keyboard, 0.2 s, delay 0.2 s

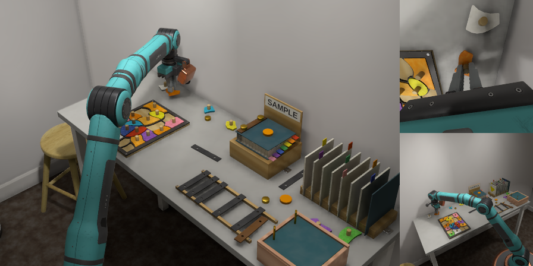R -161 1165 1957, 0 100 0, 59 0 81, 12. Base. Camera 1212, -2 58 81, 100 4 0

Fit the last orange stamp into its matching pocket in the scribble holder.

> a1 r2 s20 q14 x12
